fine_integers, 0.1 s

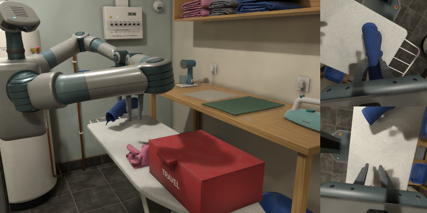R 500 -97 991, 0 14 -99, 100 0 0, 39. L 544 161 982, 0 -2 -100, -57 82 -1, 38. Base. Camera 38 -1261 1369, 44 86 -25, 89 -46 -2
49988,-9722,99138,-21502,-21528,-1510,3852,54407,16061,98243,9343,-29939,265,3832,0,0,0

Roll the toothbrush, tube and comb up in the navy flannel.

49993,-9720,99151,-21500,-21527,-1514,3851,54416,15620,98461,6821,-30583,260,3563,-2,-8,-3
